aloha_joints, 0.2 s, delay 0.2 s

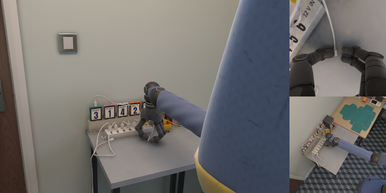R joints 21 6 13 74 10 -97 136, 807 -453 9, -1 1 -100, -94 -33 0, 18, tips 0 -21 158, 15 20 160, -15 20 160. Torso joints 936. Base. Camera 48 349 602, 67 -67 -31, -70 -72 4
[0.373, 0.112, 0.230, 1.297, 0.177, -1.690, 2.378, 0.12, 0.000, -0.021, 0.158, 0.015, 0.020, 0.160, -0.015, 0.020, 0.160, 0.936, 0.000, 0.000, 0.000]

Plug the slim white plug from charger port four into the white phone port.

[0.410, 0.125, 0.234, 1.257, 0.177, -1.689, 2.368, 0.12, 0.000, -0.021, 0.158, 0.015, 0.020, 0.160, -0.015, 0.020, 0.160, 0.936, 0.000, 0.000, 0.000]
